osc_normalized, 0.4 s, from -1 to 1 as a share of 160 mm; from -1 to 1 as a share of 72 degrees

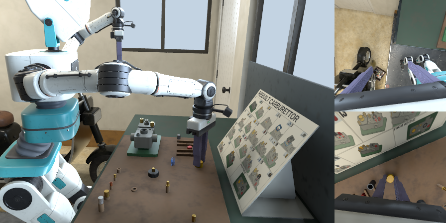R 584 -332 35, 0 0 -100, -73 -68 0, 27. L 336 414 318, 0 0 -100, 0 -100 0, 128. Base. Camera 293 -1062 455, 21 93 -29, 98 -22 2

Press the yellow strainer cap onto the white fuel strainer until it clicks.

[-0.157, 0.244, 0.289, 0.003, 0.003, 0.061, 0.65, 0.000, 0.000, 0.000, 0.000, 0.000, 0.000, -1.00, 0.000, 0.000, 0.000]
